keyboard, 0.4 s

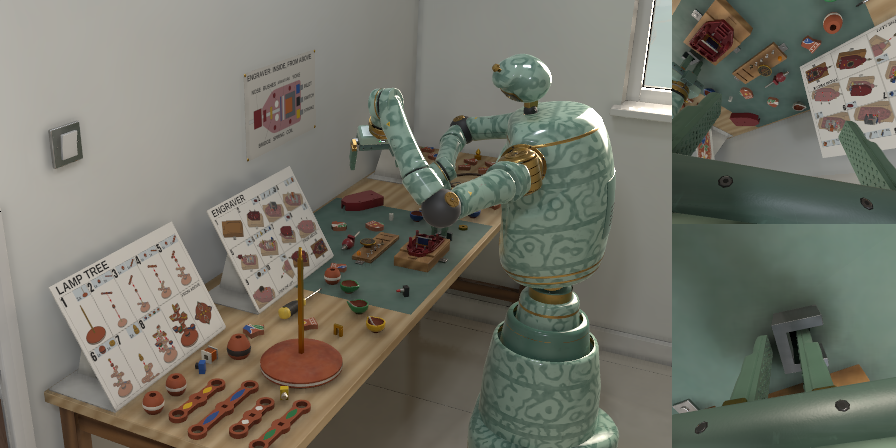R 330 1058 2532, 0 100 0, 79 0 -62, 24. L 106 703 2160, -8 87 48, -98 1 -19, 110. Base. Camera 1079, 0 38 93, 100 -1 0

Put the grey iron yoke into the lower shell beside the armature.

R> a1 r1 s1 x7
